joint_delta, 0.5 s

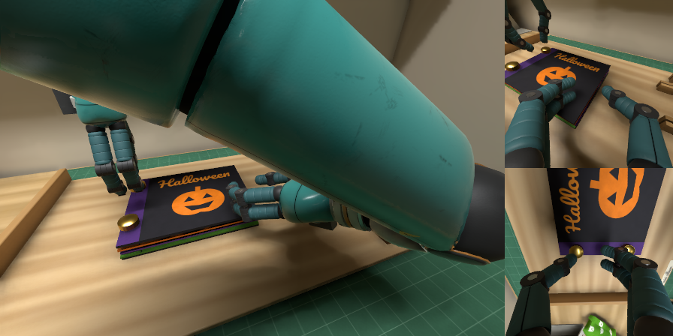R joints 100 16 -86 60 -85 79 60, 511 65 75, -2 0 -100, -100 -6 2, 34, tips 0 -26 146, 12 25 147, -12 25 147. L joints 97 -16 -108 65 -139 108 46, 450 -113 55, 83 43 -36, 45 -89 -2, 38, tips 0 28 146, 12 -27 147, -12 -27 147. Torso joints 471. Base. Head -19 30. Camera 193 -28 246, 82 -28 -50, -32 -95 0

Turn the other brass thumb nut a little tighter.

R502475504427502508371499t500500500i500500500m500501500 L498500500500499494504499t500500500i500500500m500505499 B500500500
